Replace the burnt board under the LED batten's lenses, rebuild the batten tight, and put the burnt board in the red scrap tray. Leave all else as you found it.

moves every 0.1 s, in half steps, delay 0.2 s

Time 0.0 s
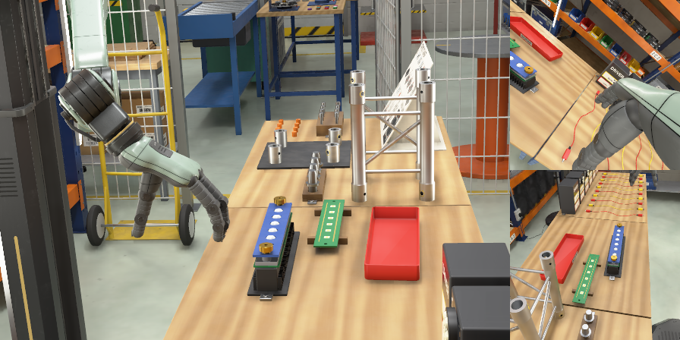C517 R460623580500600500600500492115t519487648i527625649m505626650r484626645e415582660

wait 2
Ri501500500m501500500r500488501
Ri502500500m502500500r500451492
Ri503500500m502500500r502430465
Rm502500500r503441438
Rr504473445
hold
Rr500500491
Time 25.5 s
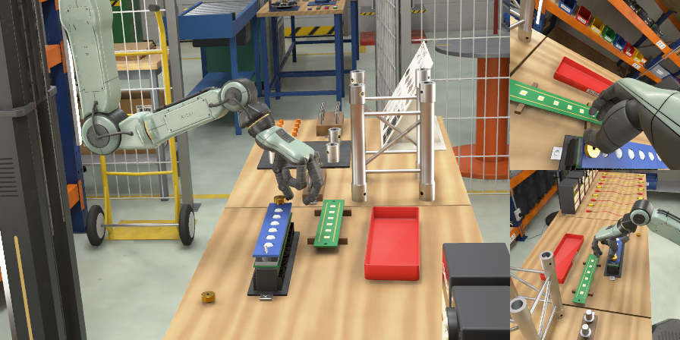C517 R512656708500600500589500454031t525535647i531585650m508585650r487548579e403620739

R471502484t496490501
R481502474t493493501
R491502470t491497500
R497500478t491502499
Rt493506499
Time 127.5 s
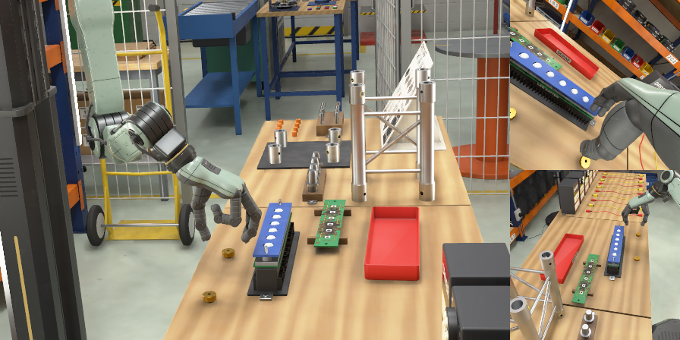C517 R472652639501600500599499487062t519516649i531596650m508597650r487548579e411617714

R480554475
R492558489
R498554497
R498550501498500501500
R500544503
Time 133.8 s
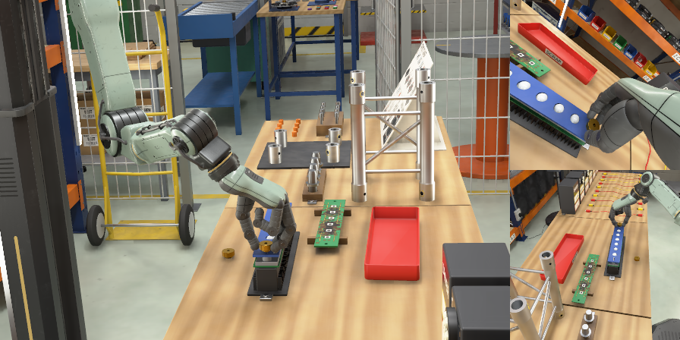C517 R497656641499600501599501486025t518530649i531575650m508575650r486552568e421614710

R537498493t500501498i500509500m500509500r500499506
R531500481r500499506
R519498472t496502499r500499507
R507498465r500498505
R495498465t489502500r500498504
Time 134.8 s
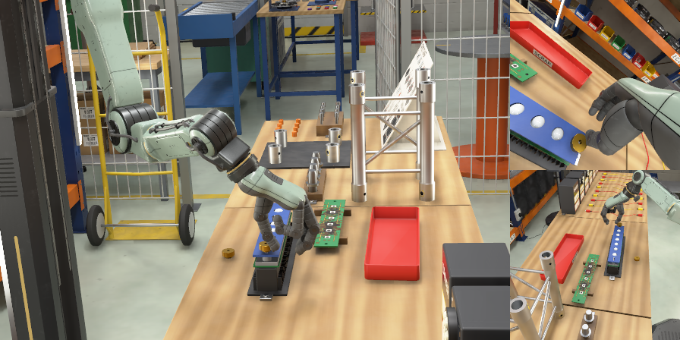C517 R503655634500600500599500486033t514533647i531584650m508585650r487548579e424611704

R489500525t505501501
R500500527t506503500
R510500525t505504500
R521500522t506506500
R529500514t506508500
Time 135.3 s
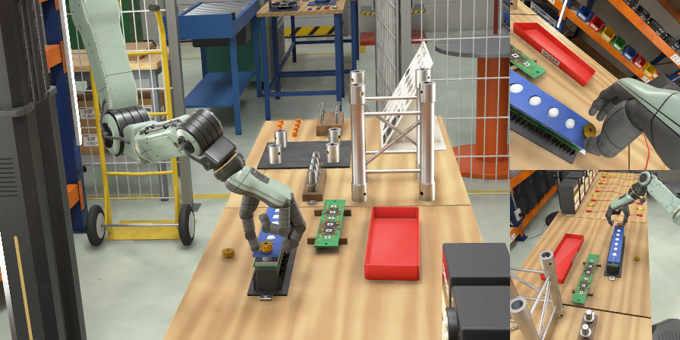C517 R498655640500600500599500486043t515522649i531584650m508585650r487548580e421614710

R534500503t504510499
R531500488t501511499
R524498475t498510498
R511498467t496507499
R498498467t493503499
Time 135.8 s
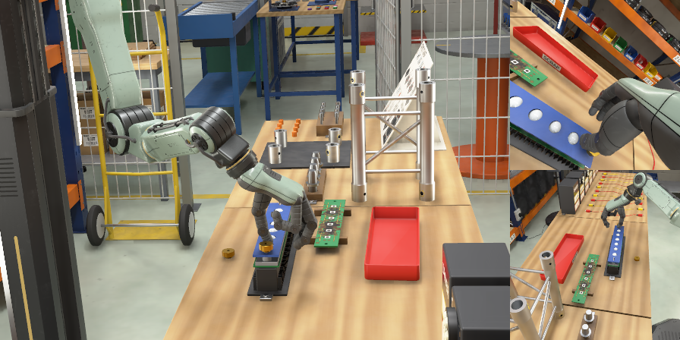C517 R505656641500600500599500486037t526529649i531584650m508585650r487548580e425612708

R486498470t493499500
R475500479t493495500
R470502489t495492501
R468502503t497489502
R473502517t500487502
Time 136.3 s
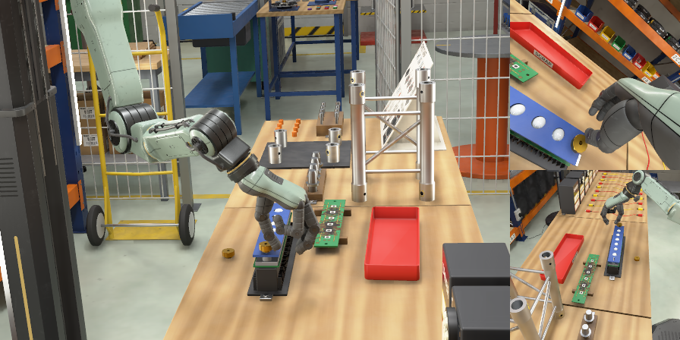C517 R503655634500600500599500486028t518538646i531584650m508585650r487548580e425611704

R481502526t502488502
R493502532t505491502
R506500533t506496501
R519500523t505500501
R526500513t504503500
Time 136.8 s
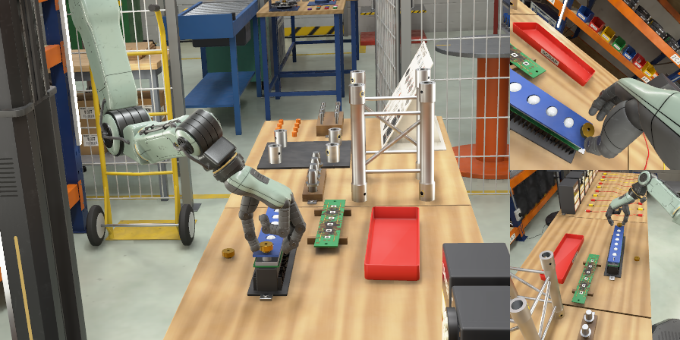C517 R498656640500600500599500487044t517522649i531584650m508585650r487548580e421614710

R528500502t502505500
R529500492t501508499
R525498480t499510499
R515498470t496511498
R502500464t492509498
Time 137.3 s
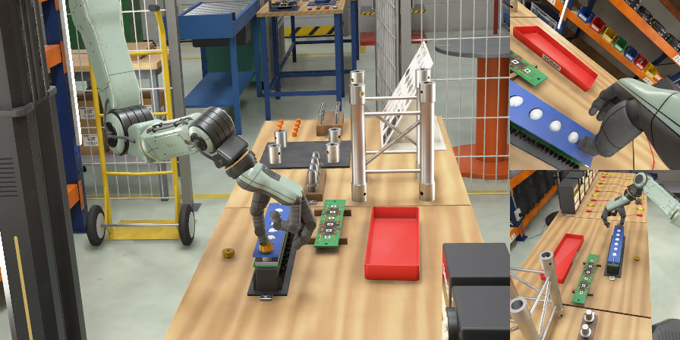C517 R504656642500600500599500486046t524519650i531584650m508585650r487548580e424613709

R489500464t488506499
R478498472t488500500
R470500485t491495501
R467500499t495492501
R470502509t499490502
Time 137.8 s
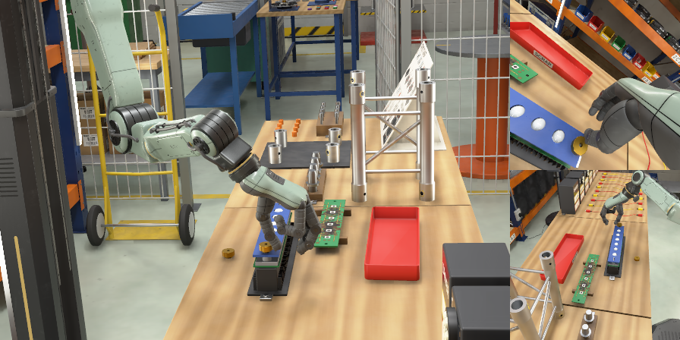C517 R504655635500600500599500486029t518537647i531584650m508585650r487548580e425611704

R483502510t502492501
Rt504494501
Rt506496501
Rt505499501
R497500502t505500500
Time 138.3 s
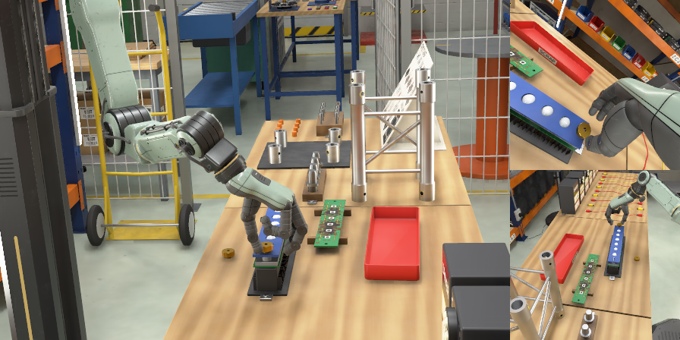C517 R499656636500600500599500487041t515525649i531584650m508585650r487548580e423612706

R486500515t504502500
R478502528t504503500
R492502537t503503500
R515500538t500502500
R534500527t498501500
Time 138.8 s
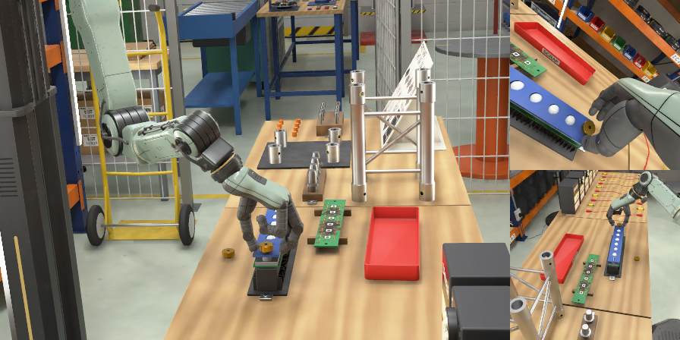C517 R496656639500600500599500487041t520525649i531584650m508585650r487548580e420614709

R542502514
R537502491
R525498470
R514498465
R507498465t496501499
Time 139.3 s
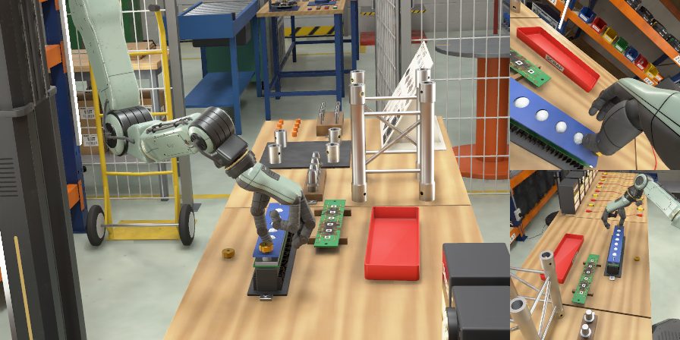C517 R505656643500600500599500487039t521527649i531584650m508585650r487548580e424613709

R497500465t491501499
R486500466t489498500
R474502477t490494500
R467502489t493491501
R468502503t496490501
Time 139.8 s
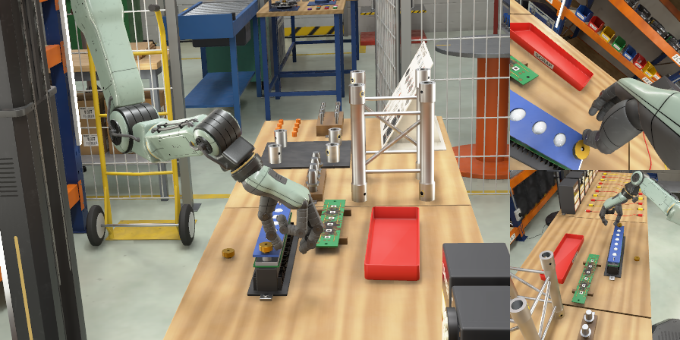C517 R505656635500600500599500486031t519534647i531584650m508585650r487548580e426611704

R472502515t500491501
R480502524t502495501
R490500527t504498501
R501500526t504500501
R512500524t504502500
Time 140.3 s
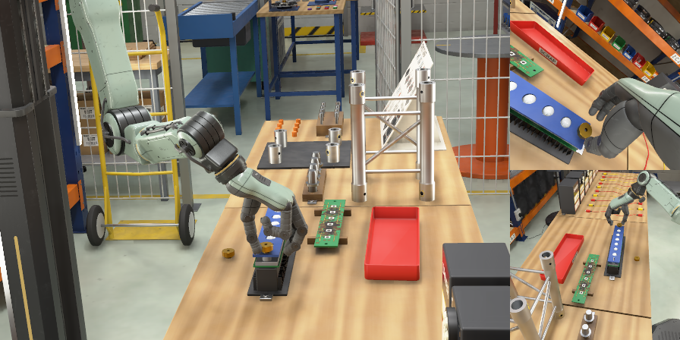C517 R498656638500600500599500487043t515523649i531584650m508585650r487548580e421613709

R523500518t504504500
R529500509t503506500
R530500498t503509499
R528500488t501511499
R520498476t498511498
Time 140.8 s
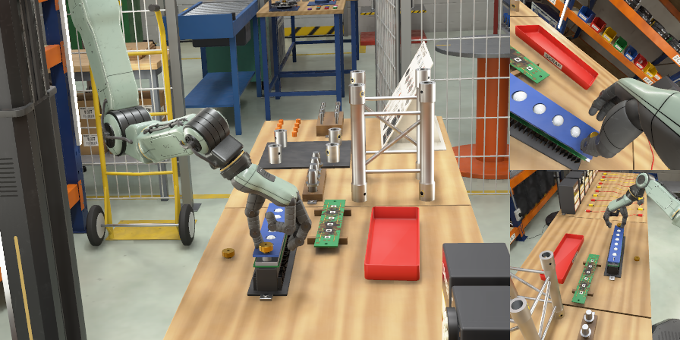C517 R502656642500600500599500487047t520519650i531584650m508585650r487548580e422614710

R512498469t495509499
R503500476t493504499
Rt492500500
Rt494497500
Rt496495501
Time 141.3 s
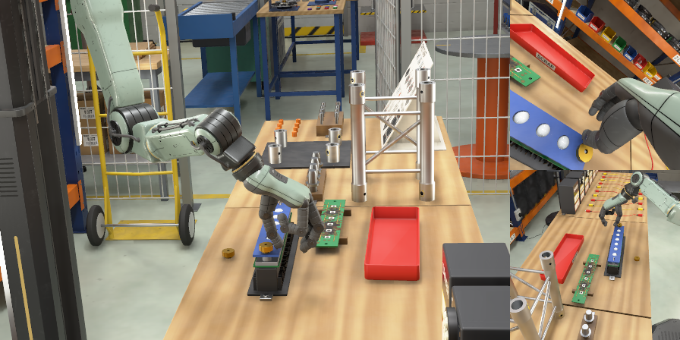C517 R507656638500600500599500486031t522535648i531584650m508585650r487548580e426611706

R498500497t497493501
R494500487t498492501
R485500479t499491501
R476502483t499490501
R471502491t500489501
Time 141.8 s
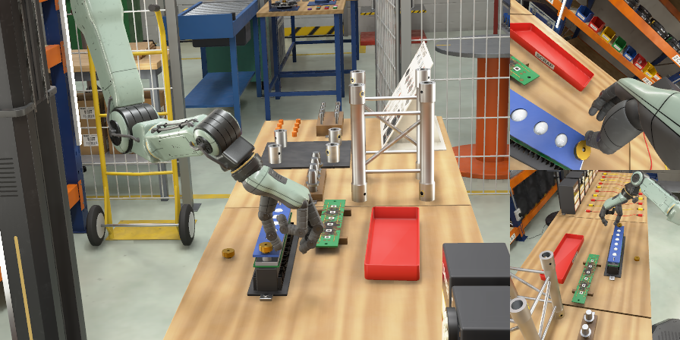C517 R506656636500600500599500487032t518534648i531584650m508585650r487548580e426611704

R468502503t501488502
R470500514t503489502
R480500524t504493501
R492500527t504499500
R502502528t502505500
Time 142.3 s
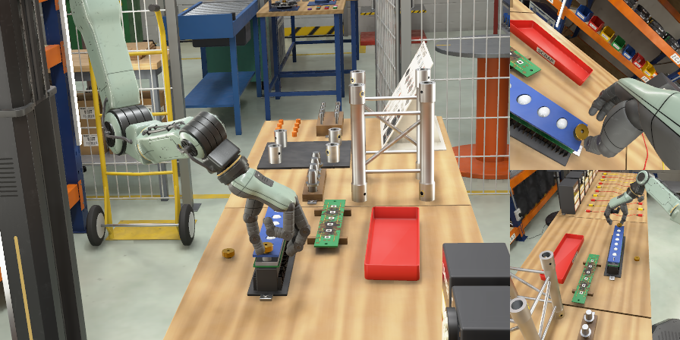C517 R499656636500600500599500487044t517521649i531584650m508585650r487548580e422613707

R512500524t501506499
R522500517t500506499
R529500509t501508499
R530498498t500509499
R530498486t498510499
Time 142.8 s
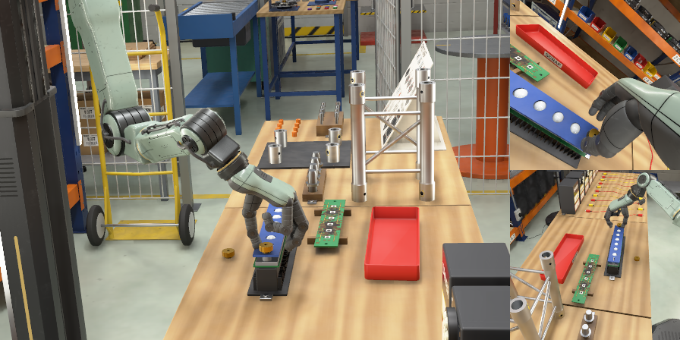C517 R501656642500600500599500487044t521521649i531584650m508585650r487548580e422614710

R521500475t496510499
R511498467t494507499
R496500466t493503499
R485500469t493499500
R476500480t495495501
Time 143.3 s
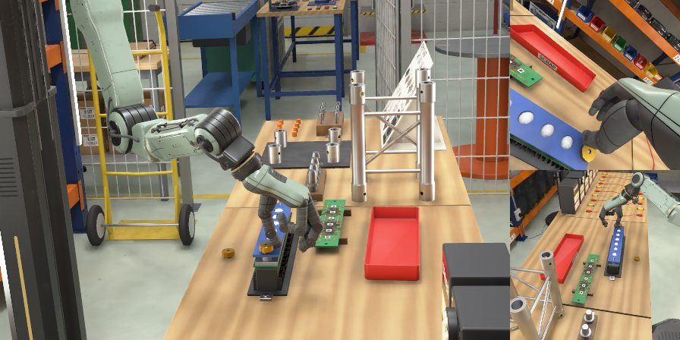C517 R507656638500600500599500486031t522534648i531584650m508585650r487548580e426611705

R473500490t497493501
R471502504t500491501
R472500512t502492501
R467502523t503492501
R466504532t505494501
